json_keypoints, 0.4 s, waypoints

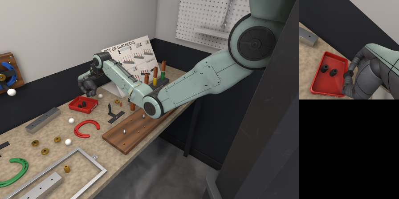R 593 504 66, -1 0 -100, 67 74 -1, 6, tips 22 38 128, 24 71 131, 8 54 76, -13 52 68. Base. Camera -289 299 644, 81 -13 -57, -12 -99 5
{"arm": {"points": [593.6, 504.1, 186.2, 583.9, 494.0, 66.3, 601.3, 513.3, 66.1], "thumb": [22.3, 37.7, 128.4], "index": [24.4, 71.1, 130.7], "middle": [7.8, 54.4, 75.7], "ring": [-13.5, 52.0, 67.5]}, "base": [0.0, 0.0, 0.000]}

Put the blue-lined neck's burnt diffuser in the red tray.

{"arm": {"points": [588.9, 519.6, 174.2, 581.9, 512.9, 54.2, 595.3, 527.7, 54.2], "thumb": [22.3, 43.6, 126.2], "index": [24.6, 65.5, 128.1], "middle": [7.9, 53.6, 76.3], "ring": [-13.5, 52.1, 67.6]}, "base": [-0.2, 0.0, 0.000]}
